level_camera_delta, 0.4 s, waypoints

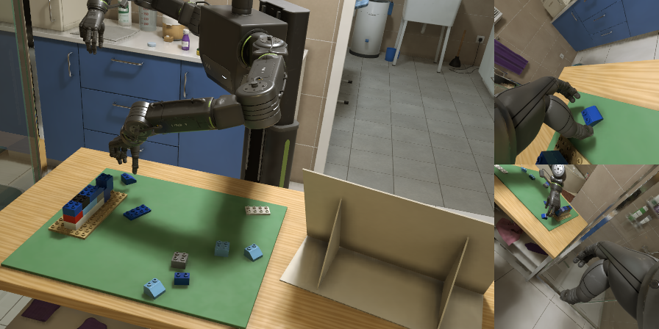R -443 475 1602, 0 100 0, -12 0 -99, 53, tips 13 6 104, 20 72 106, 6 72 105, -8 34 55, -18 33 50. L -265 680 1213, 0 100 0, 65 0 -76, 54, tips 13 -6 105, 20 -72 106, 6 -73 105, -9 -34 55, -18 -33 50. Base. Camera 742, 4 47 88, 100 -9 0

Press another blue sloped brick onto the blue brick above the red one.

R500500500500500500499t500500500i500500500m500501500r500500500l500500500 L500506501500502500499t500498500i500500500m500502500r500500500l501500499 B500500500
